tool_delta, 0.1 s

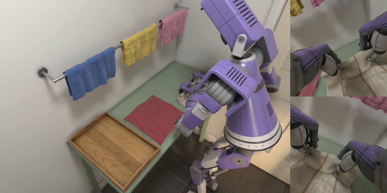R 319 922 1132, -42 91 8, -70 -38 60, 9, tips 15 30 126, 22 54 126, 3 53 127, -12 47 122. L 250 919 1053, -15 91 40, 70 38 -60, 6, tips 14 -30 125, 21 -52 126, 3 -50 126, -13 -49 122. Base. Camera 972, -1 68 74, 100 2 0

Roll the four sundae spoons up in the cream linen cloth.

R500499498497499499492t501520494i499490496m501492496r500500500 L500501498502500500494t502481494i499510496m501507497r501501499
